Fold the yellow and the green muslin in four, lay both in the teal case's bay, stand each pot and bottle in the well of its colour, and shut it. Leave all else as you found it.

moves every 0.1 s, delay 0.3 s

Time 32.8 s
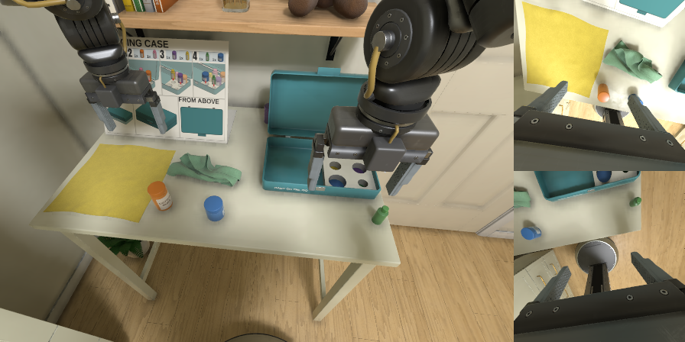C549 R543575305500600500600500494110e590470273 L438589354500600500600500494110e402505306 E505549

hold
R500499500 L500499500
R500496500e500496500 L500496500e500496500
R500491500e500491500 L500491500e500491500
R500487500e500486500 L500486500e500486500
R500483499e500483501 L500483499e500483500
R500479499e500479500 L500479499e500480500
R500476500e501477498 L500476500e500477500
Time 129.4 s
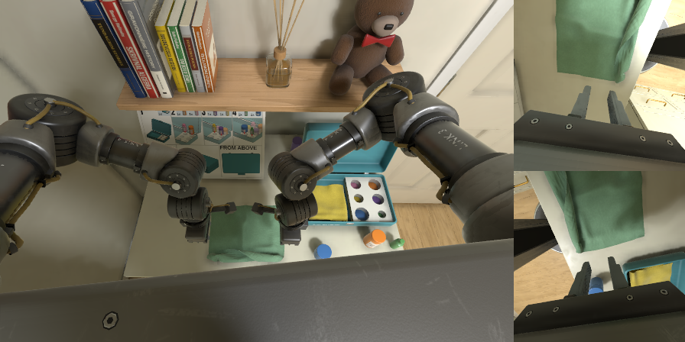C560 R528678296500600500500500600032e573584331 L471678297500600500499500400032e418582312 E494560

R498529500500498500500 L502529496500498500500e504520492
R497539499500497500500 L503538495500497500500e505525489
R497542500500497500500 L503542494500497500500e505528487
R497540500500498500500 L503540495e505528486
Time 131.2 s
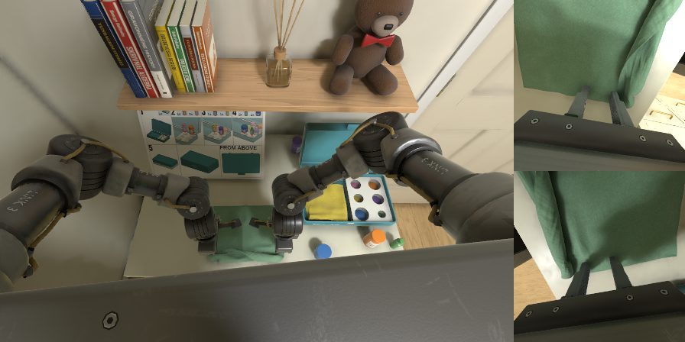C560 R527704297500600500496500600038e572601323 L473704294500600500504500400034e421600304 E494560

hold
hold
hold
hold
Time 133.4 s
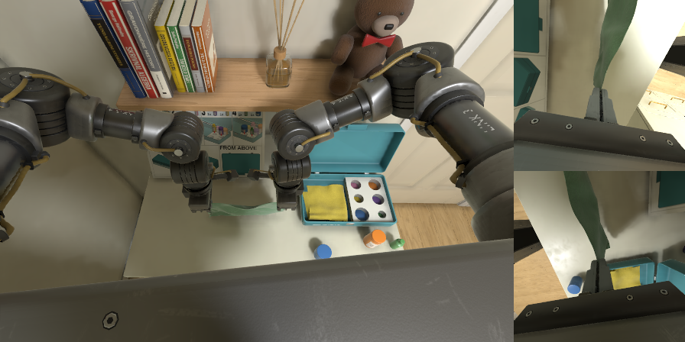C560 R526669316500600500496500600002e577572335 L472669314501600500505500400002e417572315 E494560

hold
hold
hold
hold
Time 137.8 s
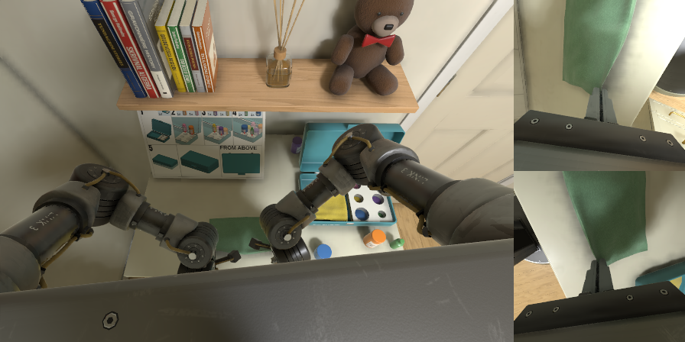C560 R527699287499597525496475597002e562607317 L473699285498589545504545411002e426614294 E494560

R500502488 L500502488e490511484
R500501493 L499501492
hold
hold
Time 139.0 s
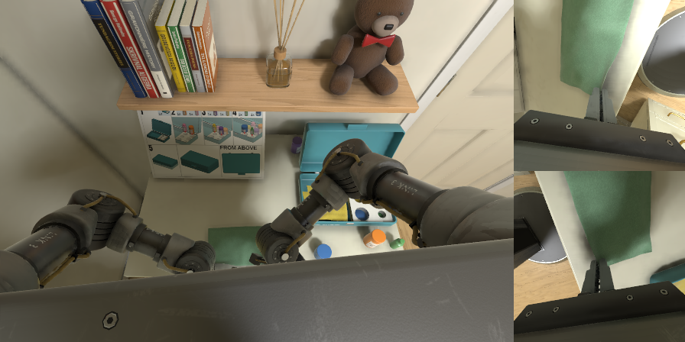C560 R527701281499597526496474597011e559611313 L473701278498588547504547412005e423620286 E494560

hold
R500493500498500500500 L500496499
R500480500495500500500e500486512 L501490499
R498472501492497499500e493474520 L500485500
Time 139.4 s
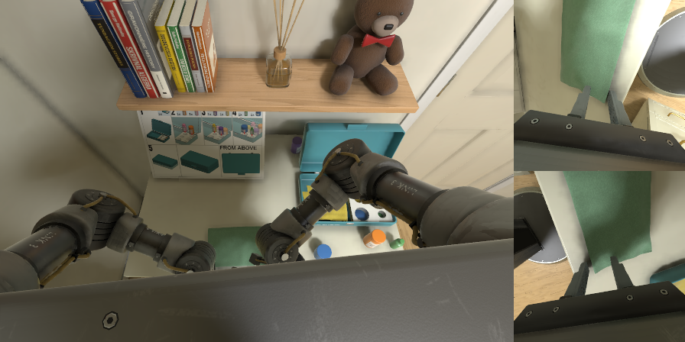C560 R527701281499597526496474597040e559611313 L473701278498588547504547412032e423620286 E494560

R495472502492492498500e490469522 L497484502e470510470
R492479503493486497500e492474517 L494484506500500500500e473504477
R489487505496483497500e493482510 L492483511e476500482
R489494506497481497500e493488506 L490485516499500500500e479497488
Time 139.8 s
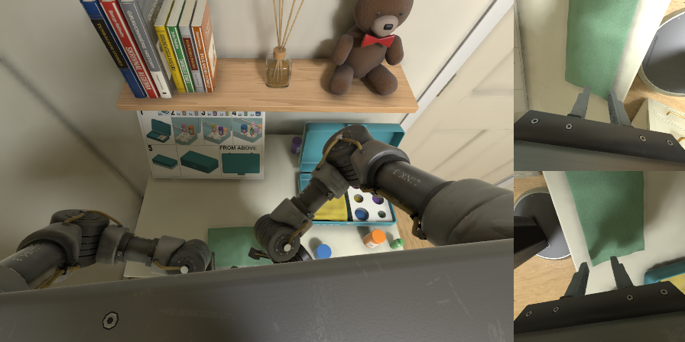C560 R526693281499598518493482598040e557605317 L473696278498589546504546412032e416624277 E494560

R489496506498481498500e493489505 L488488519e481492498
R488495505498481498500 L486492521499500499500e485486511
R488495505498481498500 L485495523498500499500e490476531
R488495505498480498500 L484497525e494462548
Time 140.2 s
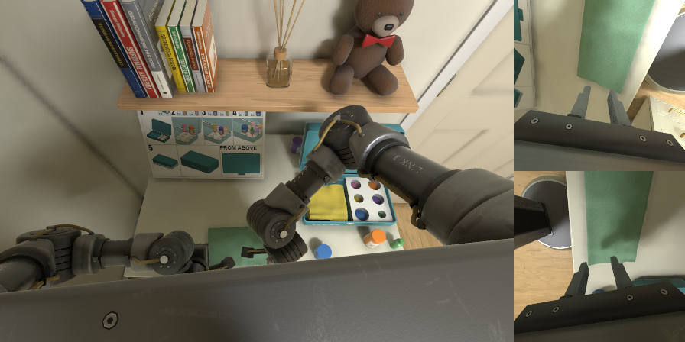C560 R522688283500599512468489594040e554597322 L469690284498589546504546411032e406625268 E494560

R488495506499481499500 L483498526498500500500e494454552
R489495506499481499500 L483498525e491456540
R489494505498481498500 L483498524498500500500
R488494505498481498500e498495502 L482498523498500500500
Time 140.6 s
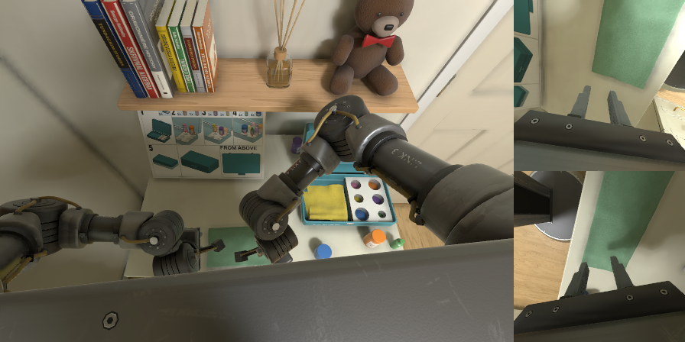C560 R517686285500600509442492581040e551593324 L463688293499590544504544410032e401615280 E494560

R487495505498481499500 L482498524498500500500
R489495505498481499500 L483498524498500499500
R489495506499480499500 L484498524e486479504
R488495506499480499500 L485498523498500500500e489482504
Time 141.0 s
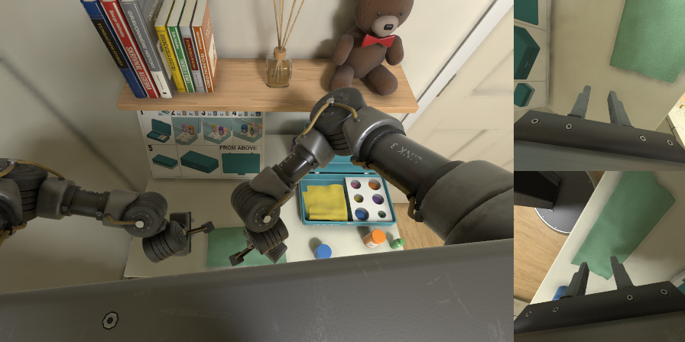C560 R512683287500600506422496562040e548589325 L455687303499591542504542409032e396599291 E494560

R488495505498481499500 L485497521e491485503
R489495505498481500500 L486498518498500500500
R488495505498481500500 L489498515
R489495505498481500500 L492499513
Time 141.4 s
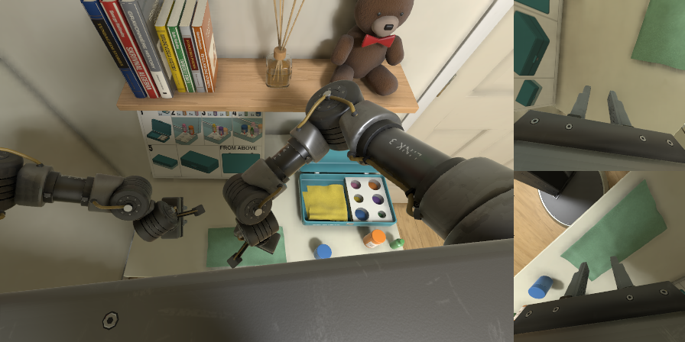C560 R507682289500600504407498537040e546586326 L448687313499592539504539408032e390591293 E494560

R490495505499482500500 L494499511
R491495504499485500500 L495499507
R493497502499489500500 L498499503
R496498502499493500500
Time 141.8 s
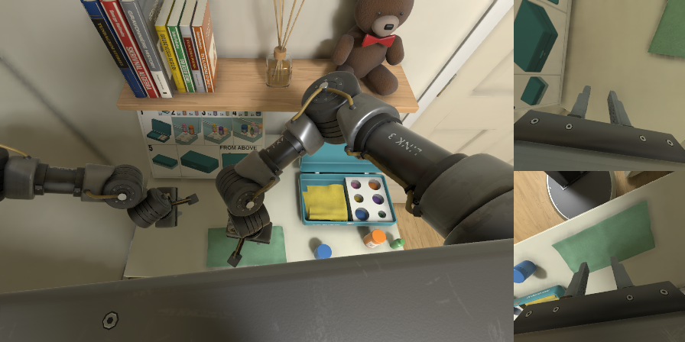C560 R502679292499600501400499507040e542581327 L443686320499593538504538408032e387587293 E494560

hold
hold
hold
R500511500500500500516e503512496
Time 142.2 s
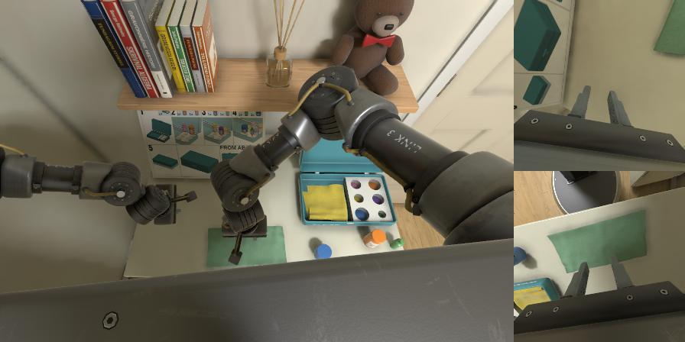C560 R500678293500600500400500496040e541579327 L443686321499593538505538408032e387586293 E494560

R499523500e506525492
R499534500e506532488
R499540500e504532486
R499541500501499500500e506534484
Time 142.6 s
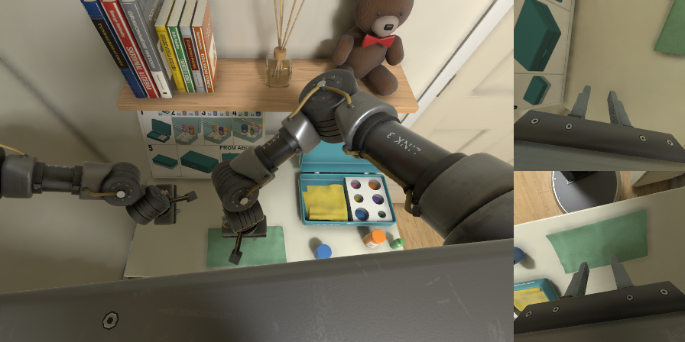C560 R500683293500600500400500496041e542584326 L443686321499593538504538408032e387586293 E494560

R500537500e507532484
R500525500
R500515500
R499509500
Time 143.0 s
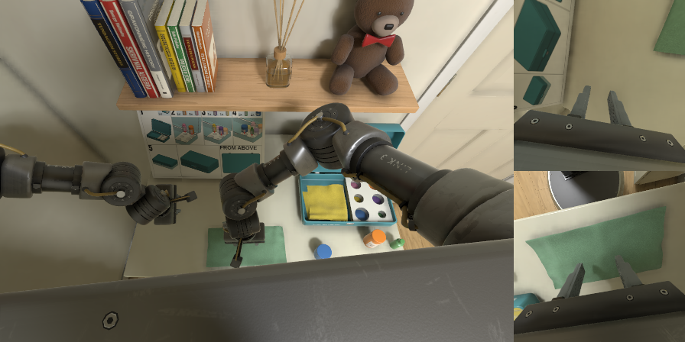C560 R499697293500600500400500495056e544594321 L443685321499593538504538408032e387586293 E494560

R500507500
hold
hold
R500502500
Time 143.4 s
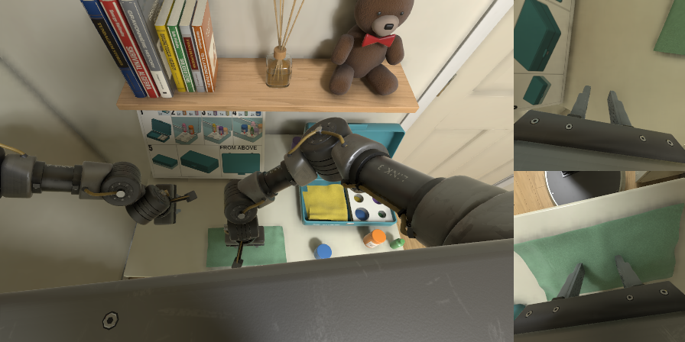C560 R499704293500600500400500495056e545601317 L443685321499593538504538408032e387586293 E494560

hold
R500502500500500500497
hold
R500502500500500500497
hold
R500502500500500500497
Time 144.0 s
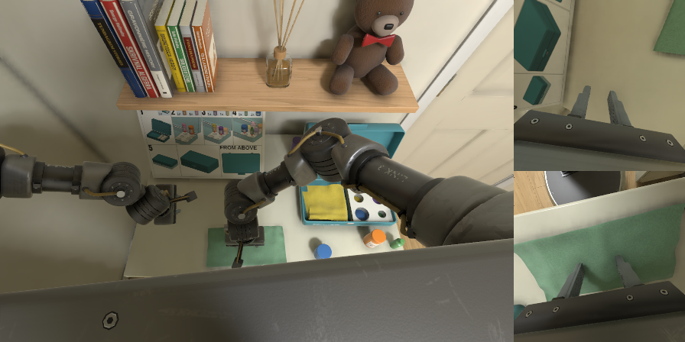C560 R499704293500600500400500495054e545601317 L443685321499593538504538408032e387586293 E494560

hold
R501502500500501500497
hold
R501502500499500500497
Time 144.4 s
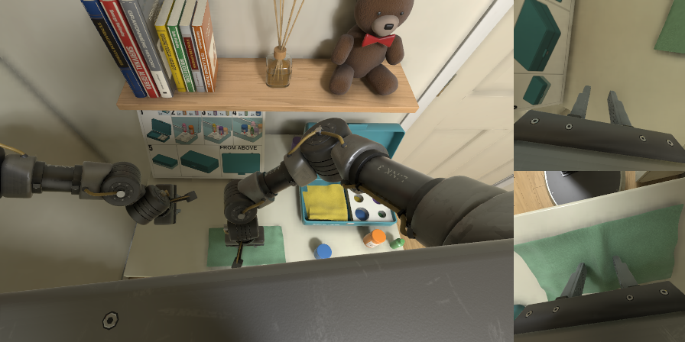C560 R499704293500600500400500494049e545601317 L443685321499593538504538408032e387586293 E494560

hold
R500502500500500500497
hold
R500502499500500500497
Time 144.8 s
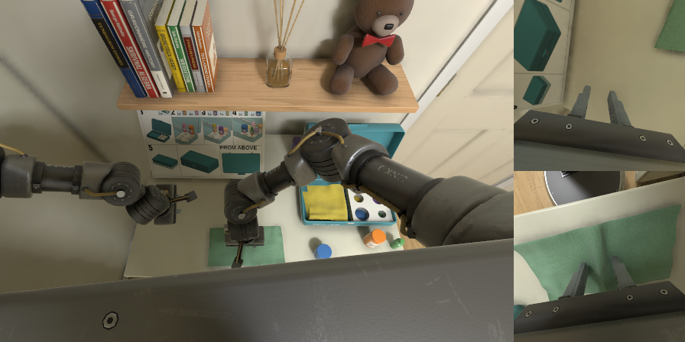C560 R499704293500600500400500495043e545601317 L443685321499593538504538408032e387586293 E494560

hold
R501502500500500500497
hold
R501502500500500500497
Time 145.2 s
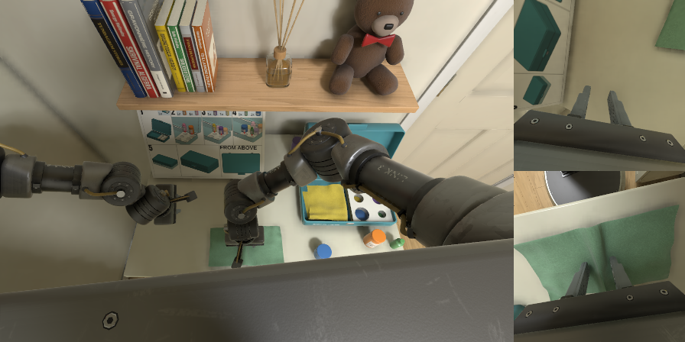C560 R499704293500600500400500495038e545601317 L443685321499593538504538408032e387586293 E494560

hold
R500502500500500500497
hold
R500502500500500500497
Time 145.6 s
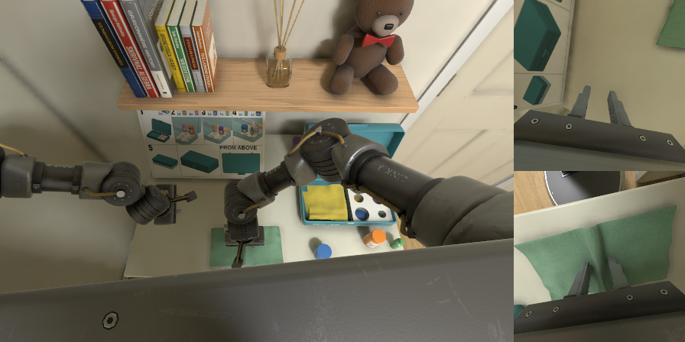C560 R499704293500600500400500495033e545601317 L443685321499593538504538408032e387586293 E494560

hold
R501502500500500500497
hold
R501502500500501500497
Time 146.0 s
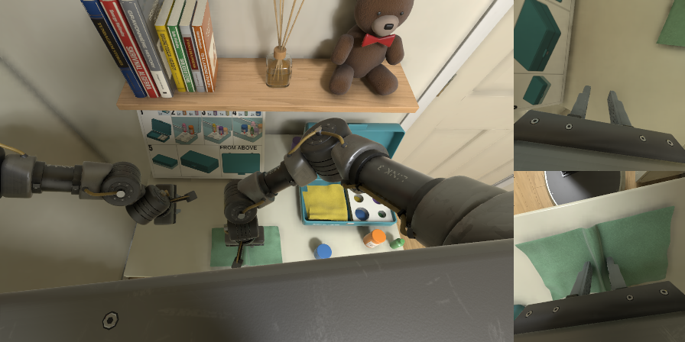C560 R499704293500600500400500495027e545601317 L443685321499593538504538408032e387586293 E494560

hold
R500502499500500500497
hold
R500502500500500500497
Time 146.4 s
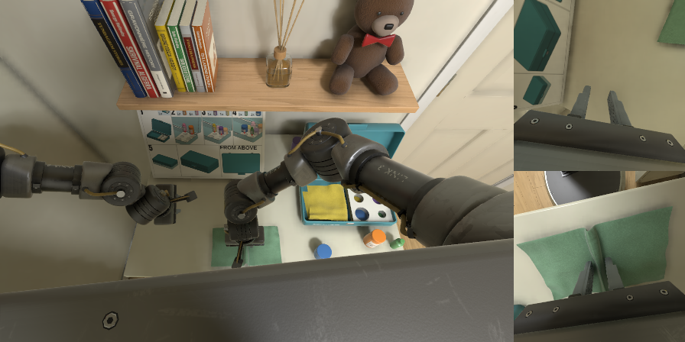C560 R499704293500600500400500495022e545601317 L443685321499593538504538408032e387586293 E494560

hold
R501502500499500500497
hold
R501502500500500500497
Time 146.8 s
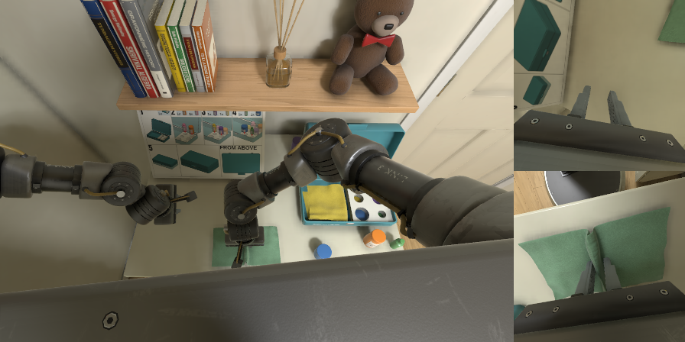C560 R499704293500600500400500495017e545601317 L443685321499593538504538408032e387586293 E494560

hold
R500502500500500500497
hold
R500502500500500500497
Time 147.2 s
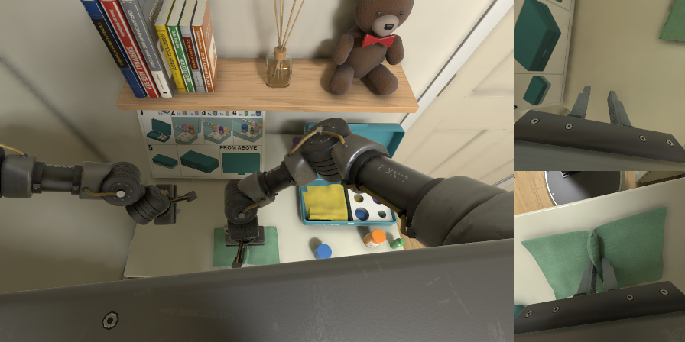C560 R499704293500600500400500495013e545601317 L443685321499593538504538408032e387586293 E494560

hold
hold
hold
hold
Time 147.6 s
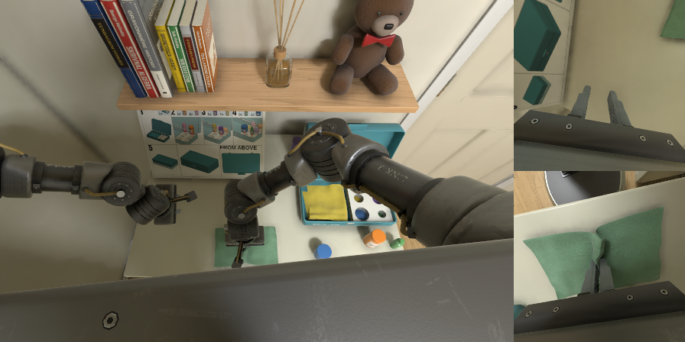C560 R499704293500600500400500495005e545601317 L443685321499593538504538408032e387586293 E494560

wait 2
R500489499
R500475499
R500461501
R501454500
R500450500e497468516
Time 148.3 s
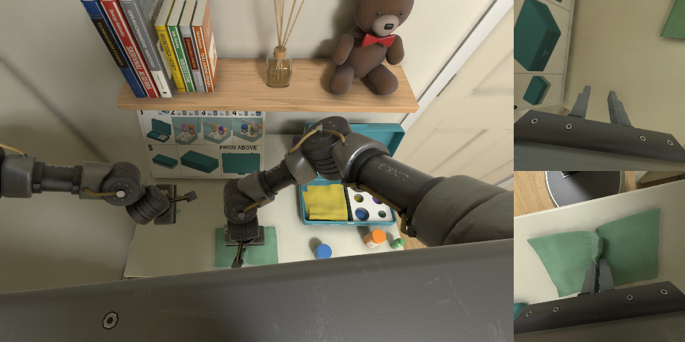C560 R499699293500600500400500495004e545598319 L443685321499593538504538408032e387586293 E494560

R500449500e495464516
R502450501500500500500e493455517
R506452503500500501500e499454517
R515457510499500504500e520461518
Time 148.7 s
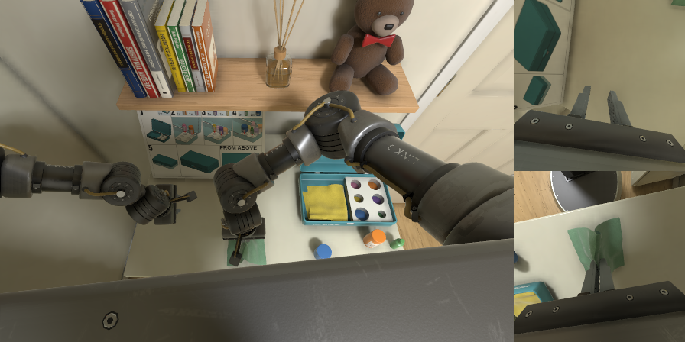C560 R499682293499600500400499495004e545590324 L443686321499593538504538408032e387586293 E494560

R524464516499501507500 L500500500
R531470521500501509500 L501499500499500500500
R534473523500501510500
R536478524500501511500 L501500500
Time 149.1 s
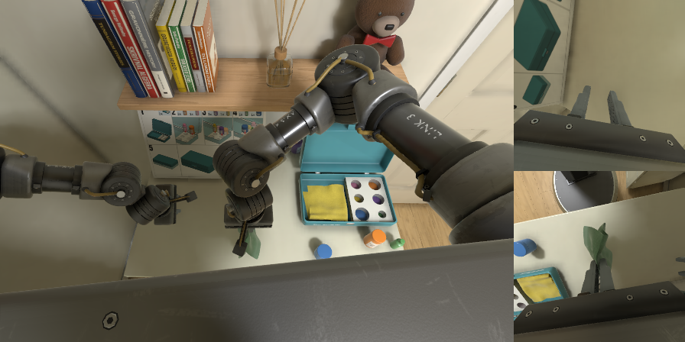C560 R504662296495600500400495495004e547572331 L443686321499593538505538408032e387586293 E494560

R537482525499501512500e591497494
R537488526500500512500e592505483
R539494527500500512500e590504474
R540498526500501512500e585505466
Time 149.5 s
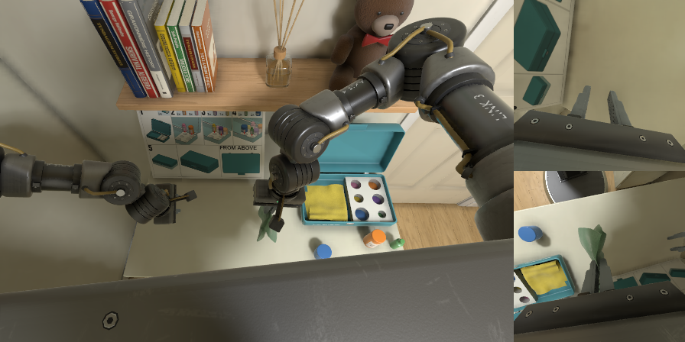C560 R519651307478598500403478497004e585564336 L443686321500593537505537407032e387586293 E494560

R539499527500501512500e577505460
R539501526500501512495e566504457
R539503527500501512500e555501458
R536512525500500511500
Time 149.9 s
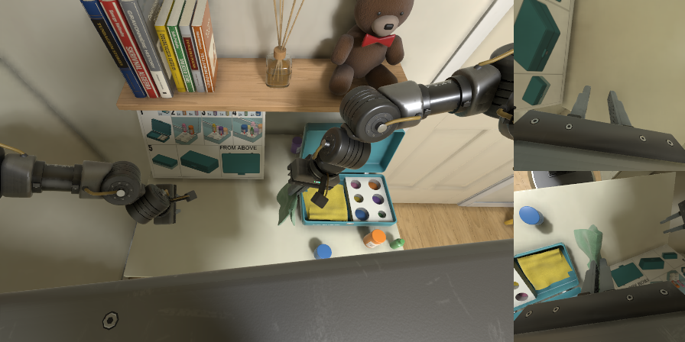C560 R533649317463593500407463498004e612565328 L443686321499593537504537407032e386586293 E494560

R533521523500500511500
R525528517500501508500
R517530512500501505500
R508528506500500503500
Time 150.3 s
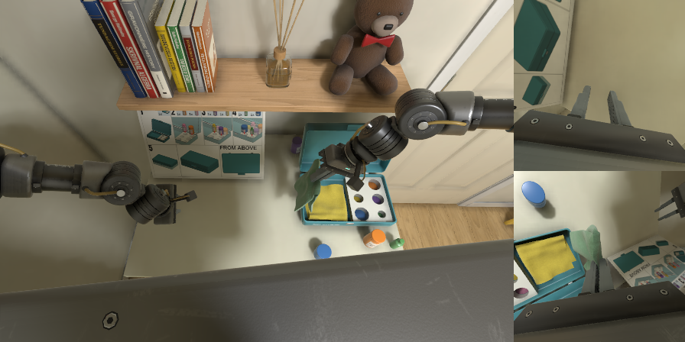C560 R550654330447585499415447499003e639568309 L443686321499593537505537407032e387586293 E494560

R502526502
R500524500
R501523500
R506521500
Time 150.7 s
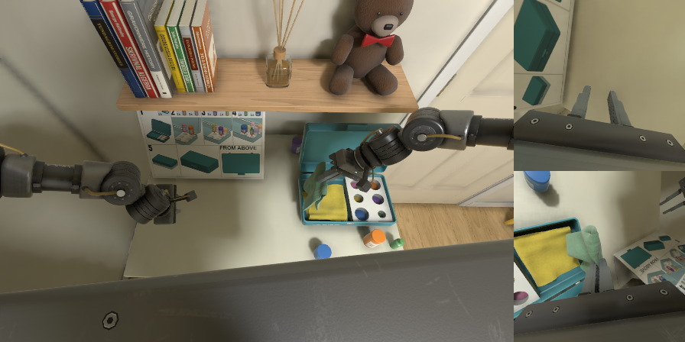C560 R555665333442582499418442499003e640573306 L443686321499593537505537407032e386586293 E494560

R511519500
R517515499
R522511499
R525511499500500498500e506497495
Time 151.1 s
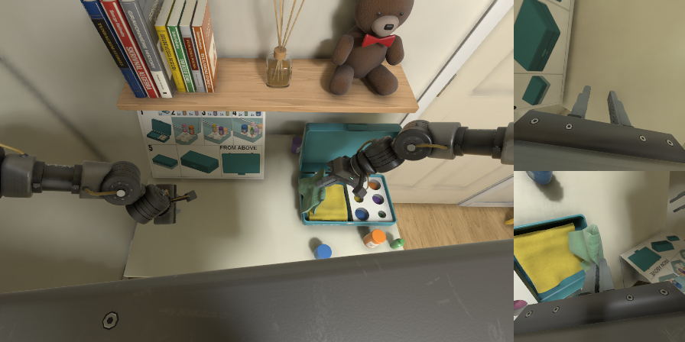C560 R557675333443582499418443499003e638579305 L443686321499593537505537407032e387586293 E494560

R525513500500500497500e504497497
R525515501500500495500
R525517499500500494500
R523517499500500492500
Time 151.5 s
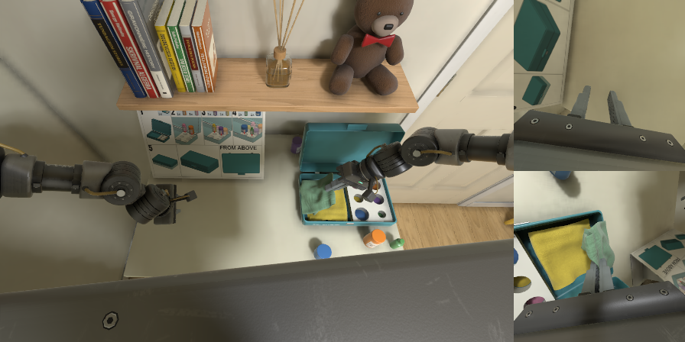C560 R565679333444583499417444499003e639579303 L443686321499593537504537407032e387586293 E494560

R521518499500500491500
R514517500500500491500
R508516500500500491500
R502515500500500491500
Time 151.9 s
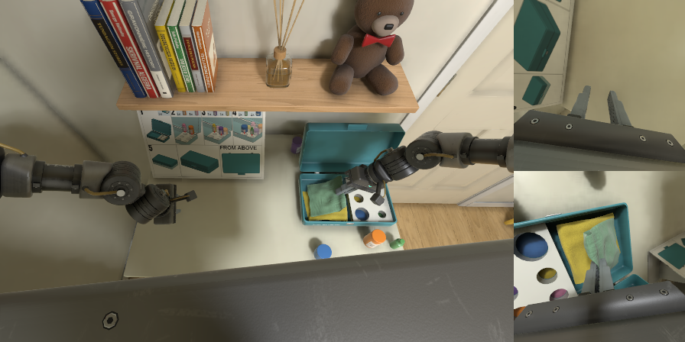C560 R577688333453588499412453499003e639580303 L443686321499593537505537407032e387586293 E494560

R499513500500500493500
R499507500500500496500
hold
hold
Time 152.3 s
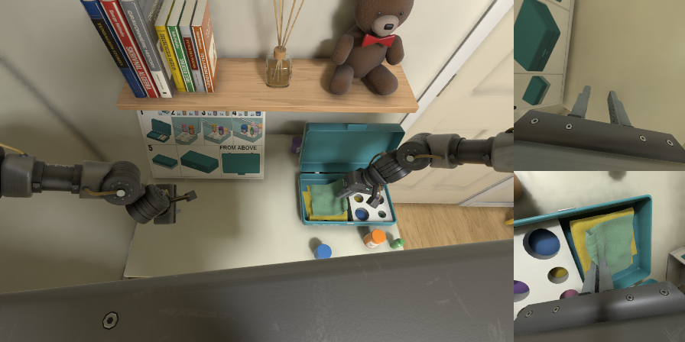C560 R579694333464593499407464499003e635583306 L443686321499593537505537407032e387586293 E494560

hold
hold
hold
hold
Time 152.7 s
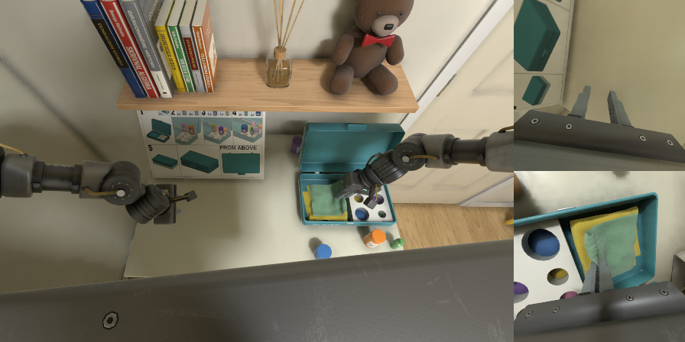C560 R579694333465594499406465499003e635583306 L443686321499593537505537407032e387586293 E494560

R500500500500500500540
hold
hold
hold
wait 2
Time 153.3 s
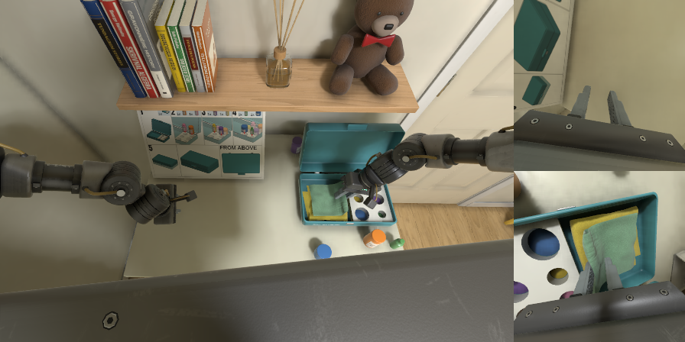C560 R579694333465594499406465499028e635583306 L443686321499593537505537407032e387586293 E494560

R501495500
R505485499
R509474500
R513466500
R513466500
